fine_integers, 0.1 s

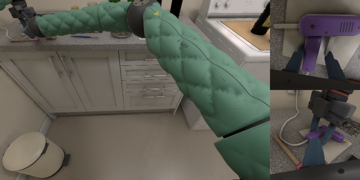R 902 555 219, 68 69 -24, 71 -55 44, 0. L 978 607 173, -7 0 -100, 5 -100 -1, 44. Camera 144 4 503, 67 -4 -74, -5 -100 1
90240,55475,21917,-18833,-13742,-17980,0,97806,60741,17255,-31352,-749,1047,4427

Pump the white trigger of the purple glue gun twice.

90234,55456,21886,-18841,-13745,-17974,0,97508,59613,17198,-31353,-2365,1084,4192
